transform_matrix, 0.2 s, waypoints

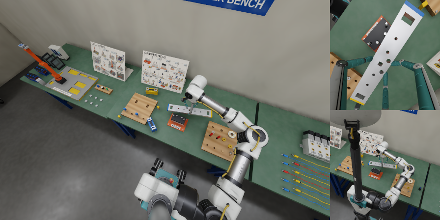R 605 37 143, 1 0 -100, 97 25 1, 52, tips 0 -47 199, 17 15 198, -22 15 198. Base. Camera 116 22 972, 43 20 -88, 41 -91 0
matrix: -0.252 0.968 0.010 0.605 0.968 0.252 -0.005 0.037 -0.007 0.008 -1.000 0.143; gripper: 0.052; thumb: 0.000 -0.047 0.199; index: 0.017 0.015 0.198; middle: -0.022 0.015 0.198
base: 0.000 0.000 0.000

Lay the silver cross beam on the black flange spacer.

matrix: -0.215 0.977 -0.001 0.571 0.977 0.215 -0.002 0.060 -0.002 -0.001 -1.000 0.152; gripper: 0.037; thumb: 0.000 -0.010 0.191; index: 0.012 -0.012 0.191; middle: -0.017 -0.009 0.193
base: 0.000 -0.001 0.000
